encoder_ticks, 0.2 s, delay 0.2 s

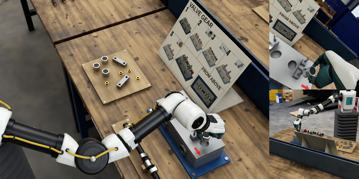R joints 30 59 61 43 -65 10, 454 -719 134, 0 0 -100, 83 -56 0, 15, tips 15 26 124, 15 66 125, 7 45 63, -10 42 56, -22 42 51. Torso joints 401. Base. Camera -272 -834 1197, 56 31 -76, 49 -87 0
2386,2714,2740,2542,1308,2162,15,15,26,124,15,66,125,7,45,63,-10,42,56,-22,42,51,401,0,0,2048

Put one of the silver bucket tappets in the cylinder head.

2377,2699,2722,2532,1337,2156,0,16,40,121,17,51,121,7,45,63,-10,42,56,-22,42,51,401,0,0,2048
